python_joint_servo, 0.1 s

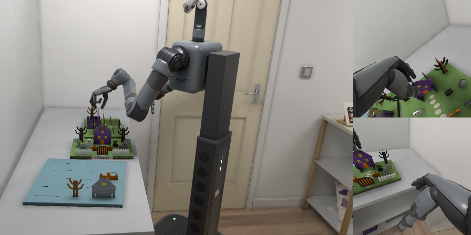R joints 26 72 -59 114 -135 27 -108, 431 -110 78, -10 52 -85, 99 2 -10, 96, tips 17 -13 122, 29 106 123, 6 107 125, -18 107 121. L joints 15 24 -36 109 -13 -100 81, 541 194 146, 5 4 -100, -73 -69 -7, 21, tips 16 -28 124, 25 -66 125, 6 -65 125, -13 -40 66. Torso joints 809. Base. Camera -811 1639 764, 47 -82 -32, -85 -52 9
right.servo_j([0.453, 1.248, -1.031, 1.992, -2.356, 0.468, -1.881])
right.gripper.move(0.096)
right.move_thumb(0.017, -0.013, 0.122)
right.move_index(0.029, 0.106, 0.123)
right.move_middle(0.006, 0.107, 0.125)
right.move_ring(-0.018, 0.107, 0.121)
left.servo_j([0.258, 0.420, -0.634, 1.896, -0.219, -1.739, 1.408])
left.gripper.move(0.021)
left.move_thumb(0.016, -0.028, 0.124)
left.move_index(0.025, -0.066, 0.125)
left.move_middle(0.006, -0.065, 0.125)
left.move_ring(-0.013, -0.040, 0.066)
torso.move(0.809)
base.move(0.000, 0.000, 0.000)

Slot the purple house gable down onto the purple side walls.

left.servo_j([0.270, 0.422, -0.618, 1.912, -0.207, -1.762, 1.389])
left.gripper.move(0.022)
left.move_thumb(0.016, -0.027, 0.124)
left.move_index(0.026, -0.067, 0.125)
left.move_middle(0.006, -0.066, 0.125)
